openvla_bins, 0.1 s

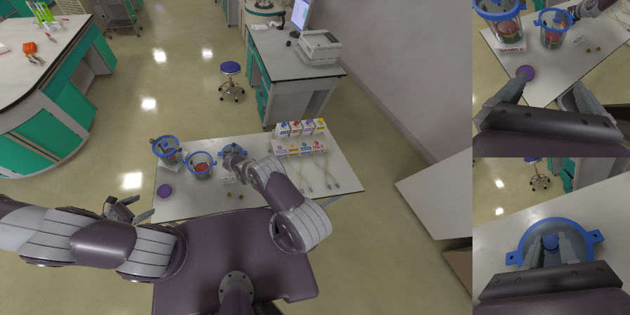R -25 -44 1113, 6 -38 92, 100 6 -4, 31. L -411 212 728, 43 -16 89, 81 51 -30, 94. Base. Camera 965, 0 -53 -85

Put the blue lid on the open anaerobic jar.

128 120 115 129 128 128 66 128 128 128 128 128 128 255 128 128 128
